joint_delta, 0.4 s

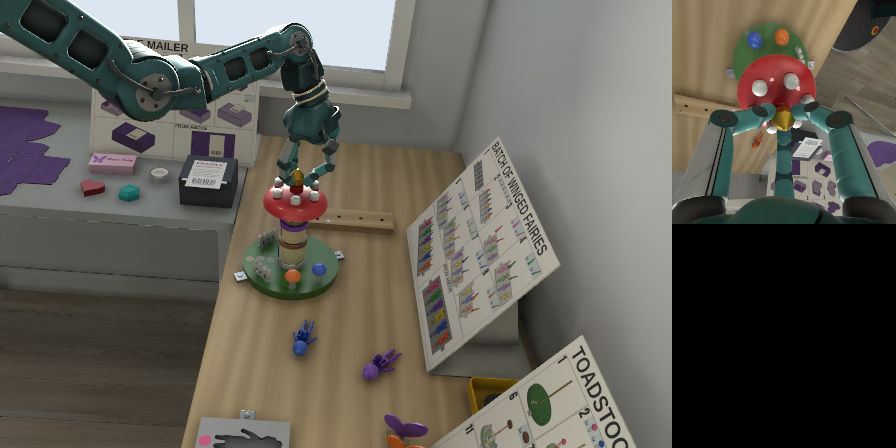R joints 7 40 59 -24 -80 -128, 601 -88 223, -9 14 -99, -51 84 17, 21, tips 0 -20 152, 16 9 152, -16 9 152. Torso joints 823. Base. Camera -110 -695 785, 66 47 -58, 63 -77 10

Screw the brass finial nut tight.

R495523456451417713485t500526486i470482477m531482477 B500500500
